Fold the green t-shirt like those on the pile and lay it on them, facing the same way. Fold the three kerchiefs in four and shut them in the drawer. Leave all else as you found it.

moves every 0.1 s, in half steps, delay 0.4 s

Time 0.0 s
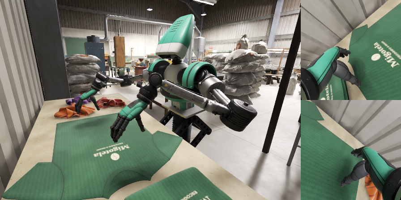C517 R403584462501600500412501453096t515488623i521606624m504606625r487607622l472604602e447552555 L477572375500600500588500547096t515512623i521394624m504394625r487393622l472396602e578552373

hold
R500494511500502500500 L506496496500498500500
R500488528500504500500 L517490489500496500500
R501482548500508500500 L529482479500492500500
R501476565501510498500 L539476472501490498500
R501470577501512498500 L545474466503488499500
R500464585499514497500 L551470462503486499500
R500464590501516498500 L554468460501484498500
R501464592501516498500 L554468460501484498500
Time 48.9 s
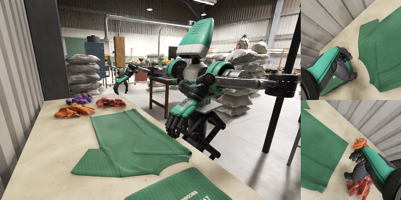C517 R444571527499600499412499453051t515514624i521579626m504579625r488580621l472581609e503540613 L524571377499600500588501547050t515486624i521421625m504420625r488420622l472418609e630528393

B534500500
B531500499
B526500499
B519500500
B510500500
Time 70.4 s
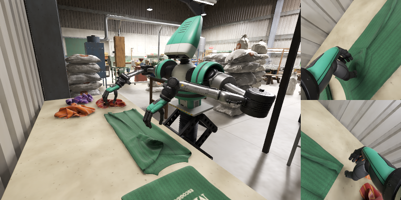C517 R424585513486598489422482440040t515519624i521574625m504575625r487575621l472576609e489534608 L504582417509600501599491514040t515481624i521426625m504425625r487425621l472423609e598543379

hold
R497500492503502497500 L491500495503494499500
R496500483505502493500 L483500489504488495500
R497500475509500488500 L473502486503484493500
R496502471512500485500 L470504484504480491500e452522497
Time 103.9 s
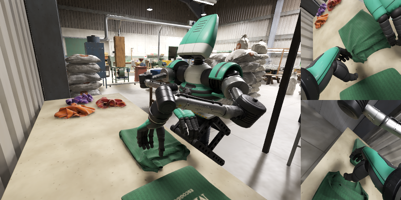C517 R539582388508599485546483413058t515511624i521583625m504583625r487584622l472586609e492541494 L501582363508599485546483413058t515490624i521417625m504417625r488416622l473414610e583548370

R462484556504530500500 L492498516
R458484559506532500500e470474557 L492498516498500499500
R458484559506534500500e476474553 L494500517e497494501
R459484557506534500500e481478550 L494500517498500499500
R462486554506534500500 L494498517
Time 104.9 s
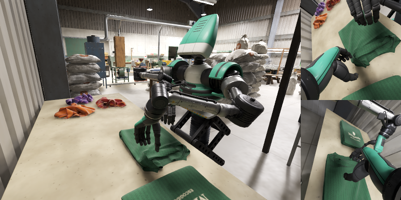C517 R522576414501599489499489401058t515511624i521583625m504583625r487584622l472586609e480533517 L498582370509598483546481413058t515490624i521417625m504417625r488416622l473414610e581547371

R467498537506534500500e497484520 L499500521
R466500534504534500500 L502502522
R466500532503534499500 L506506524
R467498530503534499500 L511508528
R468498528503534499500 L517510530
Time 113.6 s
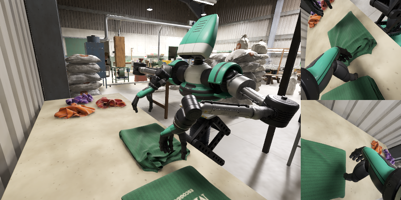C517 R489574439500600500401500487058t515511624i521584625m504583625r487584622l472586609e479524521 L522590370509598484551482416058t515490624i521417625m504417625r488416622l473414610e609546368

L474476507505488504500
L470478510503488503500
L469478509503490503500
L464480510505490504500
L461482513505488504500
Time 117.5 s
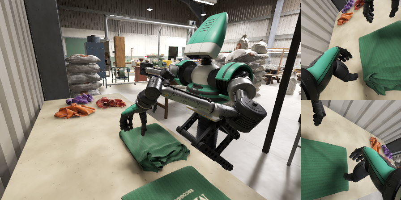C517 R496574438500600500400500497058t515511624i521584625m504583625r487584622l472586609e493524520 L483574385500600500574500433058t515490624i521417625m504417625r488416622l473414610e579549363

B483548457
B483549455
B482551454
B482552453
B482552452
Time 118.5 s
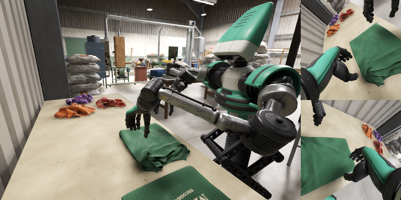C517 R518574428500600500405500530058t515511624i521583625m504583625r487584622l472586609e546524506 L489574382500600500548500412058t515490624i521417625m504417625r488416622l473414610e571549328

B483547458
B484544460
B485542462
B486539465
B487536468
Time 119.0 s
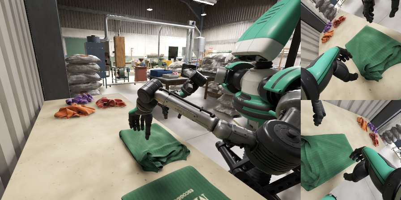C517 R528574421500600500410500544058t515511624i521584625m504583625r487584622l472586609e564524495 L491574380500600500533500406058t515490624i521417625m504417625r488416622l473414610e565549316

B488532471
B490528474
B491524478
B492520482
B494515486
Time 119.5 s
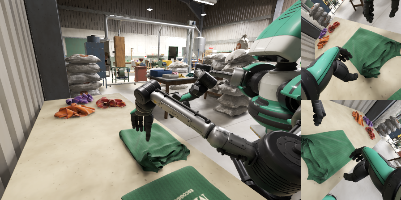C517 R535574413500600500418500557058t515511624i521584625m504583625r487584622l472586609e584524479 L493574378500600500519500402058t515490624i521417625m504417625r488416622l473414610e556549302

B496511490
B498507494
hold
hold
hold
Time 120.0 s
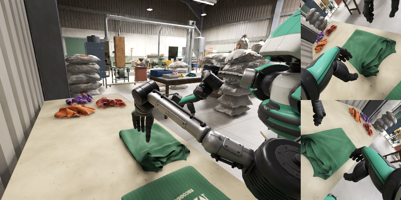C517 R539574409500600500422500563058t515511624i521584625m504583625r487584622l472586609e591524472 L494574377500600500512500401058t515490624i521417625m504417625r488416622l473414610e552549298

hold
hold
hold
hold
hold
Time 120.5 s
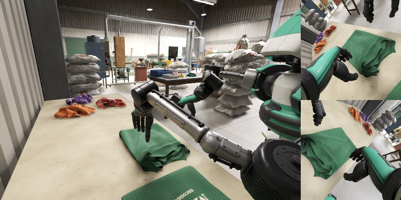C517 R539574409500600500423500563058t515511624i521583625m504583625r487584622l472586609e591524472 L494574377500600500511500401058t515490624i521417625m504417625r488416622l473414610e551549297

R500510496t500505500i500496500m500496500r500496500l500495500 L500510500t500496500i500504500m500503501r500504500l500502500
R498522489t500506500i500497500m500499500r500495500 L501522498t500495500i500505500m500504501r500505500l500503500
R494536481t501518498i500491499m500496499 L501536498t500499500i501500500m500500501l500504499
R494544476t500501500i500499500m500499500 L501544498t500491499i500504499m500502499
R493552474t500510499i500493500m500495500 L503552499t500499500i500502500m500502500l500500499
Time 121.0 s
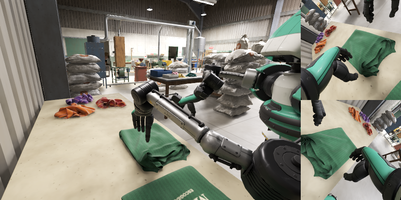C517 R539575408500600500423500563057t515511624i521583625m504583625r487583622l472584609e591524472 L494575377500600500511500401056t515489624i521417625m504417625r488417622l473415610e551549297

R494554472500502500500t499493501i500502501m500499501 L503556499t500494500i500504500m500503500l499500500
R493552474m500499500e485520471 L501554498t500503500i500500501
R494546476i500503500 L501548498t500502500i500499500l500501500
R496538481 L503538499
R497528484 L503528499
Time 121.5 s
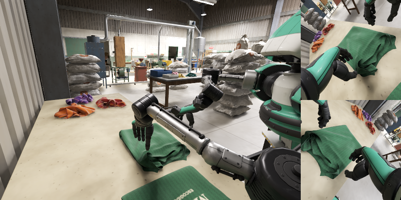C517 R537586403500600500423500564039t516523624i521576625m504578625r487579622l472581609e588529467 L494586376500600500511500401046t515483624i521422625m504421625r488421622l473418609e553553296

R498514493t500499500 L501514498
hold
hold
R500498500
R500500500 L500500500
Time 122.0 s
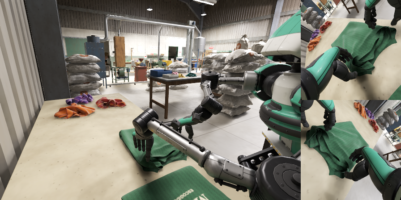C517 R536597397500600500423500564048t515516624i521578625m504578625r487579622l472581609e585535460 L494597376500600500511500401047t515484624i521422625m504422626r488421622l473419609e555557296

R500506500 L500506500
R501512498502500501500 L500512500502502501500
R501518498503500503500 L502518501504502501500
R502524501 L500520500504500501500
R502528501503500503500 L500524500504500500500
R500530500503500503500 L500528500506500500500
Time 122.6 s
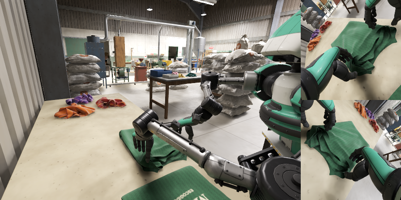C517 R536598397500600500423500564048t515515624i521578625m504578625r487579622l472581609e585536460 L494598376500600500511500401047t515484624i521422625m504422626r488421622l473419609e555558296

R501528498502500505500 L500528500
R501526498502500505500e497506492 L501526498504500501500
R503522499 L502520501
R500514500502500501500 L501514498502500501500
R502508501 L501512498m500499500
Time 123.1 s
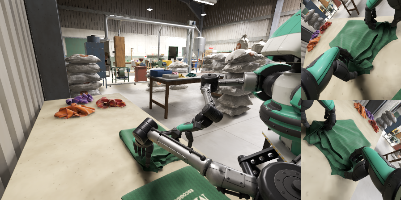C517 R536605397497600503423496564048t515515624i521578625m504578625r487579622l472581609e584539459 L494604376500600505510505401047t515484624i521422625m504422626r488421622l473419609e557561295

R502506501500500500500m499500500
R500506500
R500506500 L500510500
Rm500500501
R500508500
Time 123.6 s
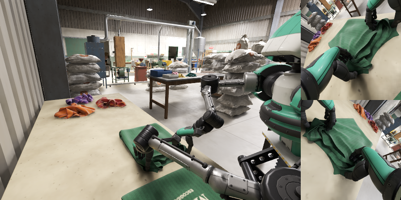C517 R536608397494600505423493564048t515515624i521579625m504578625r487579622l472581609e584540457 L494607376499600508510508401047t515484624i521422625m504422625r488421622l473419609e558562295

R500512500
Ri501499501 Li500500501
Lm499498500
hold
Rt501500500
Lm500499501
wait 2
Rt501503501i500495500m500497501r500497500l500496500 Lt500497500i501504500m500503500r500504500l500505500
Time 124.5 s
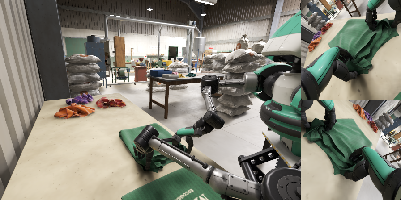C517 R536608397493600505424492564048t515515624i521578626m504578625r487579622l472581609e584540457 L494607376499600508510508401047t515484624i521422626m504422625r488421622l473420609e558562295

Rt500505500i500494499m500495500r500495500l500494500 Lt500495500i500506500m500505500r500505500l500507500
Rr500495500 Lr500505500l500507500
Rt500505500i500494500m500495500r500495500l500494500 Lt500496500i500506500m500505500r500505500l500506500
Rt500504500i500495500m500495500r500495500l500494500 Lt500497500i500506500m500505500r500505500l500506500
Rt500504500r500495500l500495500 Lt500497501i500507500m500505500r500506500l500505500
Rt500505500i500494500m500495500r500495500l500495500 Lt500497500i500502499m500506499r500506500l500505500
Rt500505500i500494500r500495500l501495500 Lt500496500m500506500r500506500l500505500
Rt500505500i500494500m500495500r500495500l501495500 Lt500495500m500505500r500506500l500504500
Rt500505500i500498499m500495500r500494500l500495500 Lt500495500i501500500m500505500r500506500l500504500
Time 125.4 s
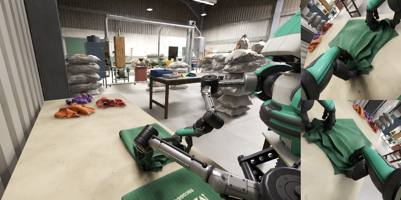C517 R535608397493600505424492564039t515520625i521574626m504574625r487572622l472571609e584540457 L494607377499600508510508401036t515479624i521426626m504427626r488429622l472430609e558562295

Rt500505500r500494500l500495500 Lt500495500m500501500r500506500l500504500
Rt500505499m500498500r500494500l500495500 Lt500495500r500506499l500504500
Rt500506500i501500500m499500500r500494500l500495500 Lt500495500r500506499l500504500
Rr500493499l500495500 Lt499495500r500506500l500504500
Rt500504500r500493499l500495500 Lt499495500r500505500l500504500
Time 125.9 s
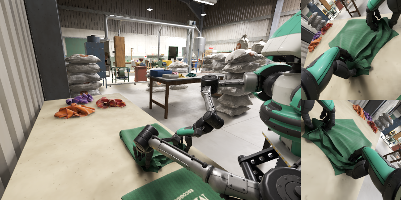C517 R535608397493600505424491564031t515526625i521572626m504571625r487565622l473564609e584540457 L494607377498600508510508401029t515474625i521427625m504431626r488437622l472437609e558562295

Rt500506499m500500501r501493499l500495500 Lt499494500r500505500l500504500
Rt500506499i499500500r501493499l500495500 Lt500494499i500499500r500506499l500504500
Rr501498499l500495500 Lt500493499r500506499l500504500
Rt499505500r500499499 Lt500493499r500506499l500505500
Ll500504500
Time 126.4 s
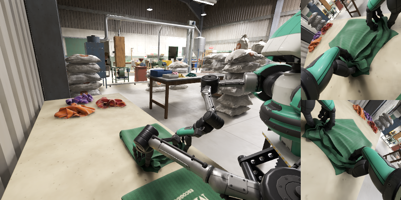C517 R535608397493600505424492564026t515532625i521573625m504571625r487558622l472555609e584540457 L494607377498600508510508401023t515467625i521426625m504430626r487445622l472444609e558562295

Rt499505500i501500500 Lt499494499i500499500
Rt500507499 Lt499493499
Rt500507499 Lt499493499
Rt499508499 Lt500495499r500498500l500497501
Rt499507499i500501500 Lt501483493i500507499m501506498r501482499l500481500
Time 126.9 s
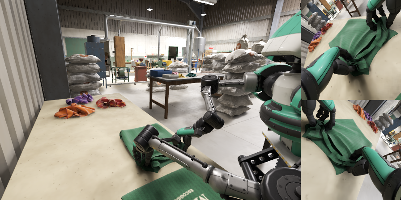C517 R535608397493600505424492564021t515536625i520573625m504571625r487557622l472550609e584540457 L494607377498600508510508401019t516462625i521426625m504430626r487451622l472450609e558562295

Lt503470485i500515498m501510497
Lt504465479i500519496m501512496
Rt501515493i500493499m500496499r500510499l499515501
Rt503529485i500485497m501492498l500520500 Lt503474483r500499500
Rt504536478i500480495m501489497
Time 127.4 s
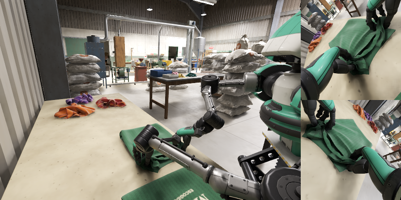C517 R535608397493600505424492564017t516542625i521574625m504572625r487558622l472550609e584540457 L494607376498600508510508401007t517452623i521427624m504431625r487442622l472440610e558562295

Rt503530481
Rt503527483r501497499 Lm500511497
Rm500489497r501495499
hold
Rr500499500
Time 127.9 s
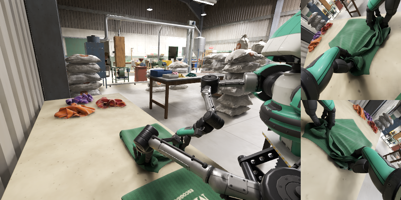C517 R535608397493600505424492564005t518552621i521572625m504571625r487567621l472568609e584540457 L494607377499600508510508401002t517448621i521429625m504432625r488433621l472432609e558562295

Rr500501500
Rr500502500
Rr500501500
Rr500498500
Rr500497499
Rr500498500
Rr500499500
hold
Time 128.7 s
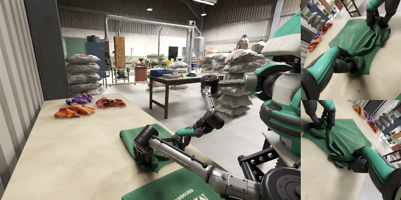C517 R535608397493600505424492564004t518553621i521572625m504571625r488565621l472569609e584540457 L494607377499600508510508401002t517448621i521429625m504432625r488433621l472432609e558562295

Rr500501500
hold
hold
Rr500499500
Rr500498500
hold
Rr500501500
hold
hold
Rr500498500
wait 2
R502504501r500501500 L499504497
R502494501r500502500 L499496497
R501484503r500501500 L498484499e494486498
R499474504t502526483r500498499 L499474504t503474483
R498464506r500496499 L498466506i499517495r500501500
R498460506r500497499 L498464506
R497460507r500499500 L497460507
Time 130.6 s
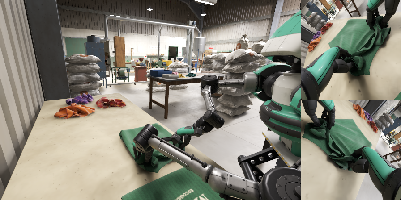C517 R536607397494600505424493564003t518553621i521572625m504570625r488567621l472569609e584539458 L494605376499600507510507401001t517447621i521429625m504433625r488433621l472432609e557561295

R497462507r500501500e503476510 L496462509
R496462509e503474510 L495462509
R496460511 L494462511
R496460511r500498500 L494462511
R495462513r500497499 L493462512
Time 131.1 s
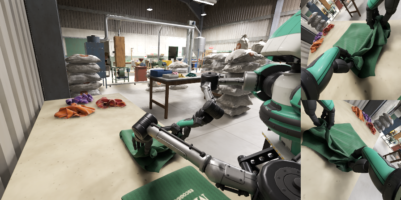C517 R535597399494600504423493564003t518553621i521572625m504570625r487565621l472569609e584534460 L493596378499600507510507401001t517447621i521429624m504433625r488434621l472432609e555558296

R495466513r500498500 L493464512
R493470512r501500500 L493470512
R494476511 L494476511
R497482507r500501500 L497482507
R500490504r500499500 L499488504
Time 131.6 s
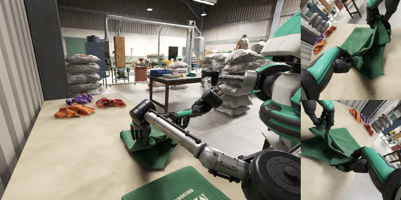C517 R533586402494600504423493564003t518553621i521572625m504570625r487565621l472569609e586529464 L491586381499600507510507401001t517447621i521429624m504433625r488434621l472432609e552555299

hold
hold
Rr500500499
Rr500501500
Rr500499500
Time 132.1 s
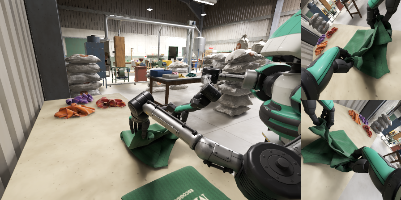C517 R532582404495600504423493564003t518553621i521572625m504570625r488566621l472569609e587528465 L490581383499600507510507401001t517447621i521429624m504433625r488434621l472432609e551553301

Rr500497499
Rr500497499
Rr500499500
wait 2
Rr500501500
hold
R501504496 L501500498
R504512495r500498499 L501502496
R505520491r500497499 L504506495
R508526490e497506492 L506508496
R509532488 L506510496
R511536489r500499500 L508510495
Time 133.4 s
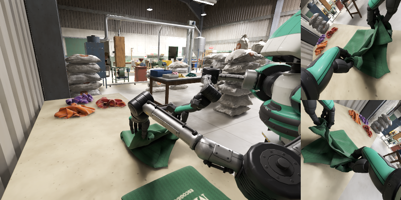C517 R533584404495600504423493564003t518553621i521572625m504570625r488566621l472569609e586528465 L490582383499600506510507401001t517447621i521429624m504433625r488434621l472432609e551553301

R512538490 L508514495
R511538489 L507514494
R510540491r501500500 L508516495
R510538491 L510518495
R512536492e497514492 L508518497
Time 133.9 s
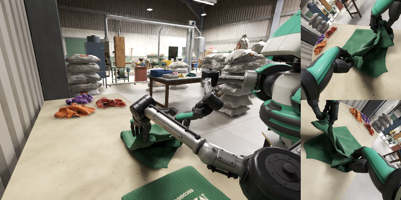C517 R535593401495600504423493564003t518553621i521572625m504570625r487565621l472569609e585532462 L492585381499600507510507401001t517447621i521429624m504433625r488434621l472432609e553555299

R510534495r500499500e498510493 L508516497
R508528497 L508516497
R507522498 L505512498
R507514498
R503504499r499500500
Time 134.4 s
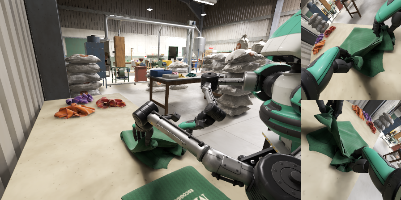C517 R538603398495600504423493564003t518553621i521572625m504570625r488565621l472569609e584537460 L494590380499600507510507401001t517447621i521429624m504433625r488434621l472432609e554557297

L500500500
hold
hold
R504500501 L504504500
R505500504 L508512501
R507500505 L511518500
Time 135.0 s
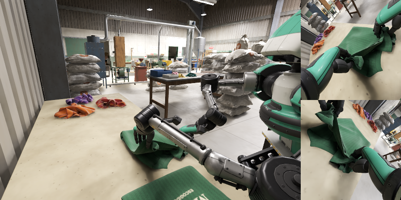C517 R539606398494600504423493564003t518553621i521572625m504570625r487566621l472569609e584539459 L495592380499600507510507401001t517447621i521429624m504433625r488434621l472432609e555557296

R507500505 L511522500
R507500505 L511528500
R509500504 L511532500
R507500503 L511530500e505504491
R507500503 L508528501
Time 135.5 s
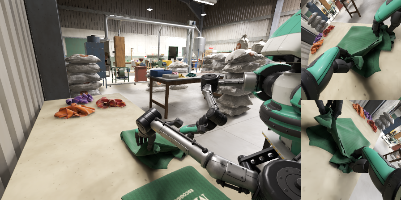C517 R540606399494600504423493564003t518553621i521572625m504570625r487566621l472569609e585539460 L497595380499600506510507401001t517447621i521429624m504433625r488434621l472432609e556559295

R506500502 L504522500
L504518500
R502500501
hold
hold
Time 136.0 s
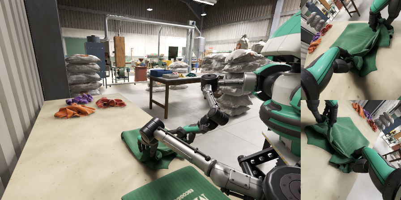C517 R541606399494600504423493564003t518553621i521572625m504570625r487566621l472569609e585539461 L499603380499600507510507401001t517447621i521429624m504433625r488434621l472432609e558561293

hold
hold
L499502502
hold
hold
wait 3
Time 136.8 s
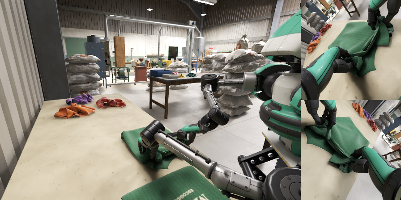C517 R542606400494600504423493564003t518553621i521572625m504570625r487566621l472569609e585539462 L499605380499600507510507401001t517447621i521429624m504433625r488434621l472432609e558561293

hold
Lt503479487i500514497m500508497r500498501l500499500
Lt500502499i500504499m500499499r500492501l500493501
Lt498530504i500493501m500489500r500488500l501489500
Lt498538504i500489501m500486501r500486500l500486500
Lt499539502i500487501m500487501
Lt500519500i500494500m500494500l500495500
hold
Lt500499500
Lt500499500
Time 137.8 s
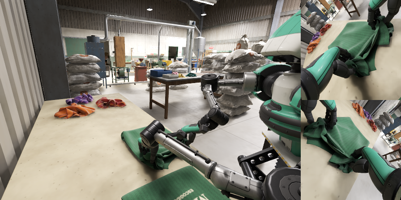C517 R542606400495600504423493564003t518553621i521572625m504570625r487566621l472569609e585539462 L499605380499600507510507401047t515482625i521420626m504420626r487419622l472417609e558561293

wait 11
L500494500
L500486500
L500480500
L500478500
L500478500
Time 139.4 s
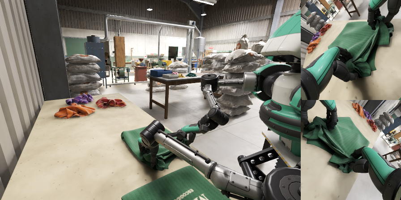C517 R542606400495600504423493564003t518553621i521572625m504570625r487566621l472569609e585539462 L499604380499600507510507401055t515488624i521418625m504418625r487418622l473416609e558561293

L499478502
L502484501
L502492501
hold
hold
